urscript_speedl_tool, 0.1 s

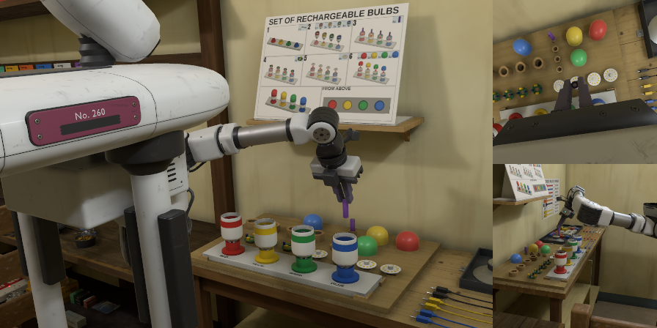R 219 383 1179, 27 88 38, 81 1 -59, 13. Base. Camera 1378, -2 23 97, 100 6 0

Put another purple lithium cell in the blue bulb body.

speedl(in_tool([-0.153, 0.091, -0.157, 0.00, 0.00, 0.00]), a=5)
rq_move(230)
set_base([0.000, 0.000, 0.00])
